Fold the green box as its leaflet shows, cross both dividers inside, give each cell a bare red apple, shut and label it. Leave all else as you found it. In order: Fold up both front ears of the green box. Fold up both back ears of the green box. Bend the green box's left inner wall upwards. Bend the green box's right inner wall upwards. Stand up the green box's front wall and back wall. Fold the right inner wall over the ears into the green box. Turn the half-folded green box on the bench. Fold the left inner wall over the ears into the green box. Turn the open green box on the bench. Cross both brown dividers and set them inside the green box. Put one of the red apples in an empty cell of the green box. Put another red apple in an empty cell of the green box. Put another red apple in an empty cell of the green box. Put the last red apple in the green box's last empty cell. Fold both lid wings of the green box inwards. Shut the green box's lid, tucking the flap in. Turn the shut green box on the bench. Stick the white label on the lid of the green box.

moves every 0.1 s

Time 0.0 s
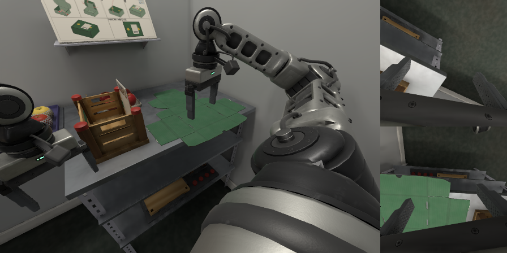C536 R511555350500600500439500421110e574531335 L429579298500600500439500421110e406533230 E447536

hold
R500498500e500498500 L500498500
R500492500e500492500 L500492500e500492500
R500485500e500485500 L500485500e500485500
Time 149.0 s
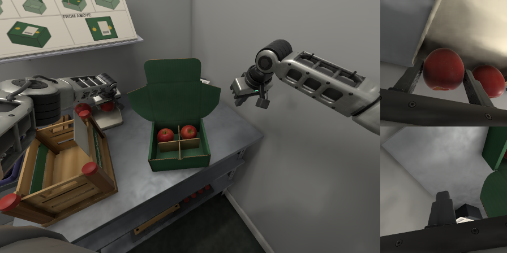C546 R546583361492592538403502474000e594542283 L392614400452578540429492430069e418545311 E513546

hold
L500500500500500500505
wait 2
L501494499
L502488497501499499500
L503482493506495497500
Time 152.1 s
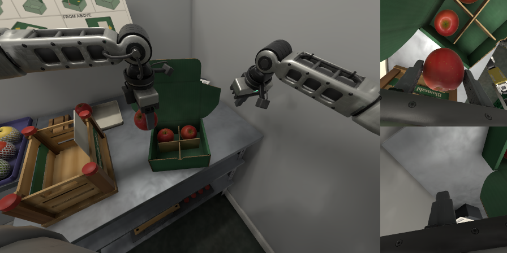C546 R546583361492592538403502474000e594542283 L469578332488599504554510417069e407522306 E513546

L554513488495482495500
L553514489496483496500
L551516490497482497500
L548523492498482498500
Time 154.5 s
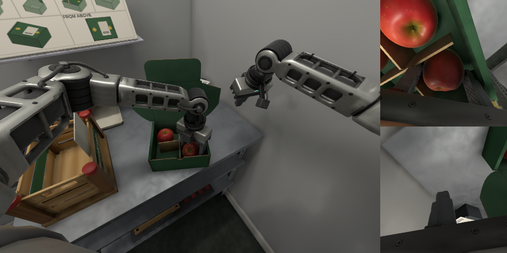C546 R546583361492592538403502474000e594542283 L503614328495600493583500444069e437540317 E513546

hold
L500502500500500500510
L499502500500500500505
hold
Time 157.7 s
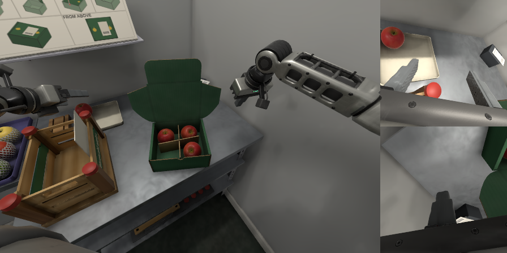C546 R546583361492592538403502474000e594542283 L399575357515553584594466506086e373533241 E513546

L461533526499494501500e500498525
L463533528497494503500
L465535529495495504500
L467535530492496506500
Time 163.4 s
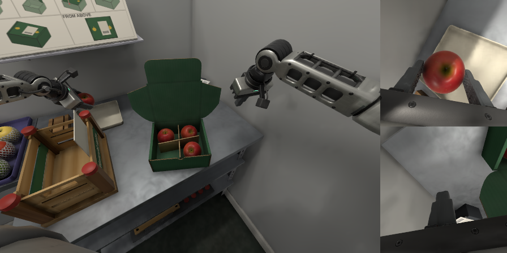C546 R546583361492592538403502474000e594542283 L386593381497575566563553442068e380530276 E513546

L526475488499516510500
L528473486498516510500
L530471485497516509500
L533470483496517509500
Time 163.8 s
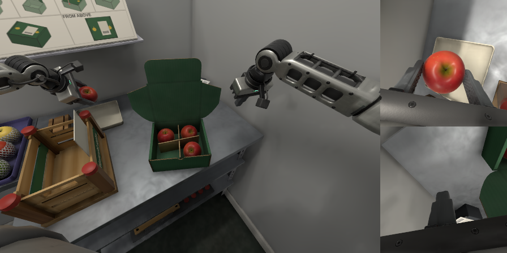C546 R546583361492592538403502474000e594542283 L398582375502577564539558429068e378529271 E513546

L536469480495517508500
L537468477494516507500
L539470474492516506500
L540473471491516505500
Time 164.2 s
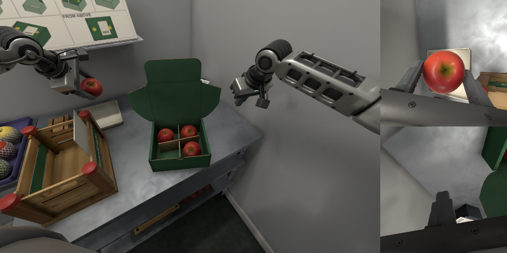C546 R546583361492592538403502474000e594542283 L413569366507583556513555417068e378528270 E513546

L541477468490516504500
L542482466489516503500
L543490464488516503500e506489511
L543498463488515503500
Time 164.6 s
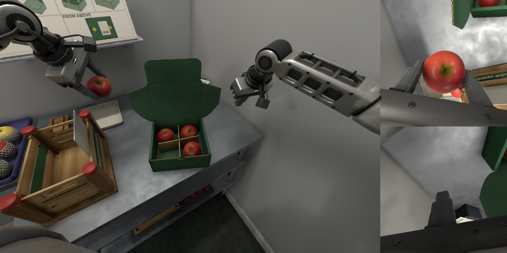C546 R546583361492592538403502474000e594542283 L431561351513591540489541410068e379525274 E513546

L543505464488515503500
L542512465488515503500
L542518468489516503500
L543522470490516503500
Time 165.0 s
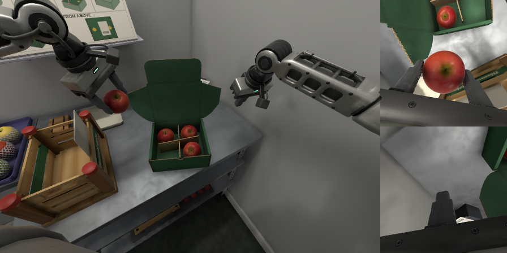C546 R546583361492592538403502474000e594542283 L449566336515597521467525409068e383521281 E513546

L544525474491516503500e521491529
L544528478492517503500
L543530483492517503500
L541533486492517503500
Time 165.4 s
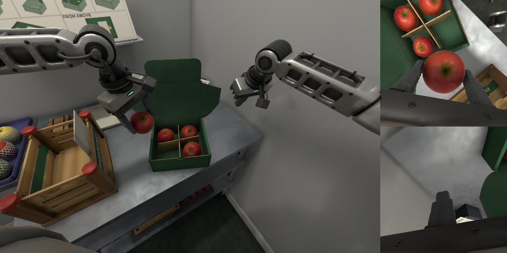C546 R546583361492592538403502474000e594542283 L467578327513599505444512418068e394519295 E513546

L538536491491517503500
L532536494492515503500
L519524497495509502500
hold
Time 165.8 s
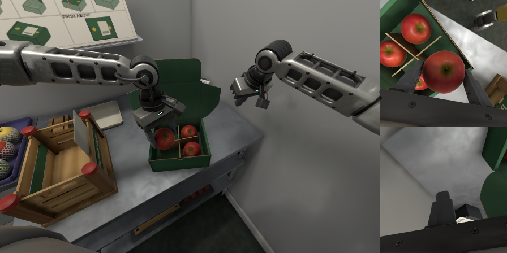C546 R546583361492592538403502474000e594542283 L481592323508599491428500431068e408523307 E513546

hold
hold
hold
hold
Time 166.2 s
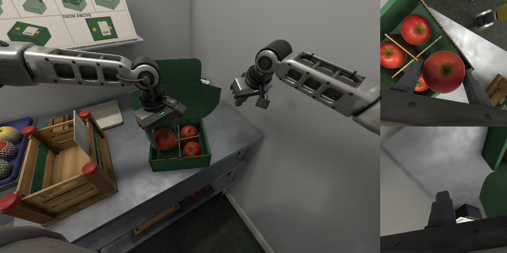C546 R546583361491592538403502474000e594542283 L481592324509599491428500431068e408523307 E513546

hold
L500499501
hold
hold
hold
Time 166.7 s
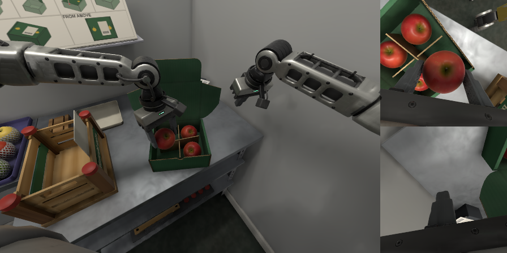C546 R546583361492592538403502474000e594542283 L481592324509599492428500431068e408523307 E513546

L499510499
L499521499500499500500e503505502
L499526499
L499525500500499500500
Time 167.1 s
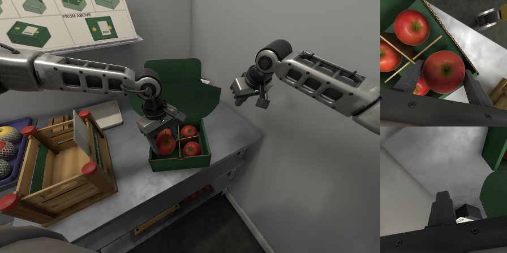C546 R546583361492592538403502474000e594542283 L480600324509599491429500430068e409525308 E513546

L500526499
L500525500
L501519502
L501513503
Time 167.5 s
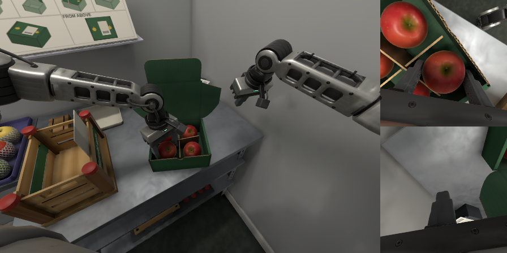C546 R546583361492592538403502474000e594542283 L481610324509599491429500430068e411530309 E513546

L501510504
L501510504
L501508503
L500506502
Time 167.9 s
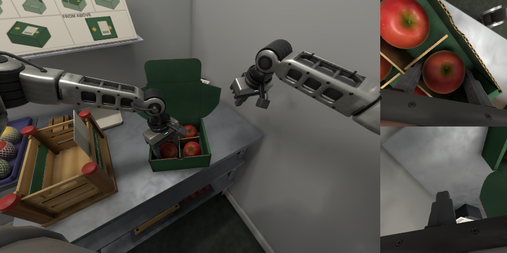C546 R546583361492592538403502474000e594542283 L481614326509599491429500430068e412532310 E513546

L500503501
hold
hold
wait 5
L500500500500500500490
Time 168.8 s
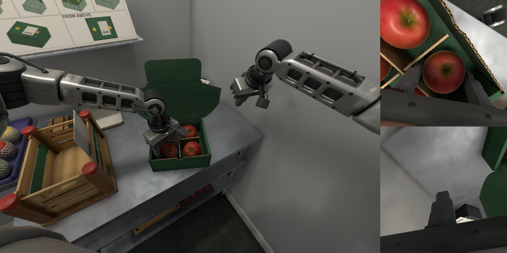C546 R546583361492592538403502474000e594542283 L481614326509599492429500430068e412532310 E513546

L500501501500500500510
L500501501500500500505
hold
hold
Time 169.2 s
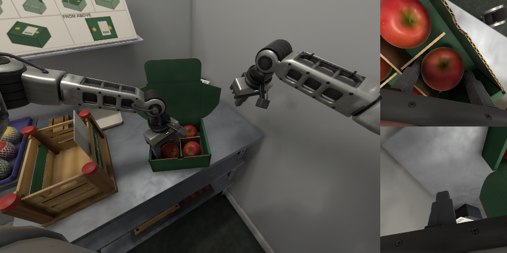C546 R546583361492592538403502474000e594542283 L481614326509599492429501430073e412532310 E513546

L500499500
L500492500
L500482499
L500468499
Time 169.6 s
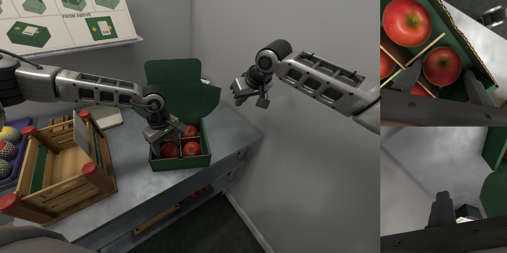C546 R546583361492592538403502474000e594542283 L481611326509599492429501430073e412531309 E513546

L499460499500501501491
L493461500505504503500e494476495
L484469502510507505487e490479492
L477476504512510506500
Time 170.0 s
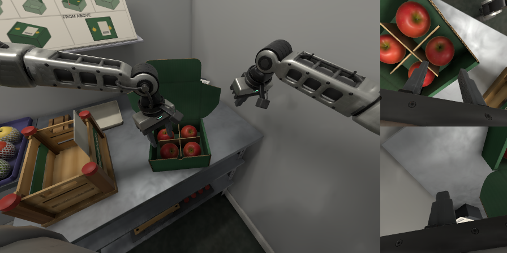C546 R546583361491592538403502474000e594542283 L476594326504600501424503435053e408523307 E513546

L472481506511513505488
L467487507510514503500
L463491509509515503488
L462493510508516503500
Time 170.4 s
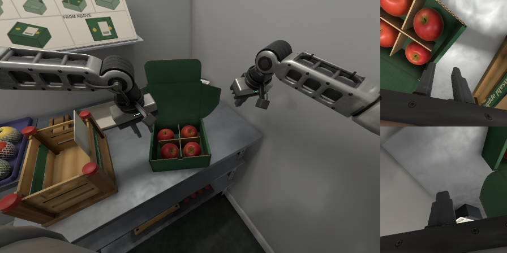C546 R546583361491592538403502474000e594542283 L462589330500599516412508454029e397521298 E513546

L463493511508516502491
L466493513508515502500
L470494516508515503491
L474495523508515504500
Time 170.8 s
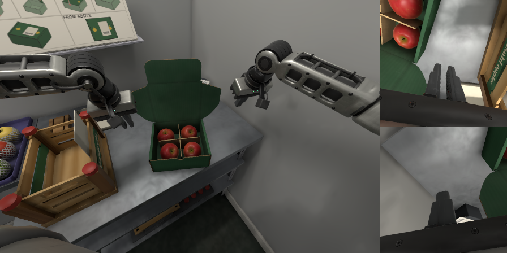C546 R546583361491592538403502474000e594542283 L448586336502596527403509476011e386524286 E513546

R499500501 L477496529507515505497
R491501508 L482497535506514505500
R482502515 L487498537505513505494e505496507
R478503518 L490499539505513506500e508493511
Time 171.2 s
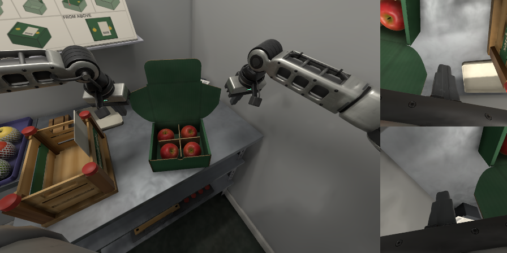C546 R541584365491592538403502474000e590541285 L441585351501594535400503497000e385524285 E513546

R480503517 L492499536506512505500
R487502511 L496499522504507503500
hold
L500500500
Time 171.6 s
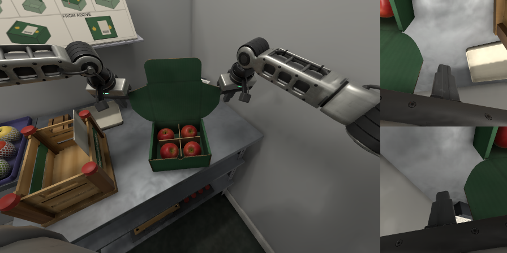C546 R537584369492592538403502474000e582541289 L439584359501592539400498506000e387522288 E513546

hold
R499500500 L501500500
R493500500 L506500500
R486500499501499500500 L512500499501499500500
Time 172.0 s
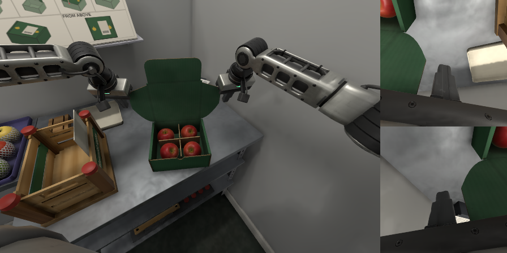C546 R535584369491592538404502474000e581541289 L441584359501592539400499506000e388522288 E513546

R486500496 L513500496
R489500492500500500500 L511500493
R494500487499502501500 L509499488500498499500
R496500482499504502500 L508500484500496498500
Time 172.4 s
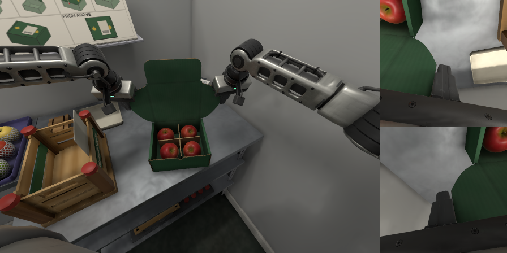C546 R532584365492592538403501476000e582541289 L445584355500592539400499503000e389522289 E513546

R493500477500505503500 L511499480500495497500
R490500474499507504500e512502494 L515499477500493497500
R484499472499508504500 L521499477500492496500
R478500473499507504500 L526499479500492496500
